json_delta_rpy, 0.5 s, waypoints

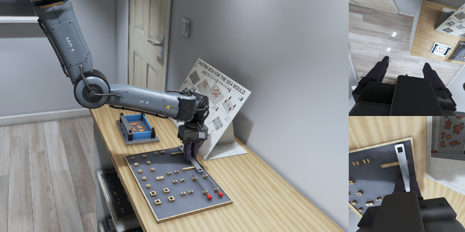R 485 -302 28, 0 0 -100, 100 -1 0, 18. L 440 374 555, 0 0 -100, 0 -100 0, 94. Base. Camera -6 -1152 665, 39 81 -44, 91 -40 8

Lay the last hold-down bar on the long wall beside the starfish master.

{"right": {"position": {"x": 0.1, "y": 0.0, "z": 10.0}, "rotation": {"roll": 0.5, "pitch": 0.1, "yaw": 0.4}, "grip": 0.00}, "left": {"position": {"x": 0.1, "y": -0.1, "z": -0.2}}}
